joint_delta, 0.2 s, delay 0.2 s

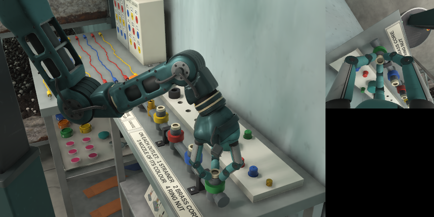R joints 87 17 102 -13 -81 -162, 76 -448 950, 0 0 -100, 31 95 0, 19, tips 0 -18 152, 16 9 151, -16 9 152. Torso joints 766. Base. Camera -560 -566 1468, 82 30 -48, 32 -95 -5

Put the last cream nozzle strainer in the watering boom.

R499499497499505502499t500499500i500500500 B500500500
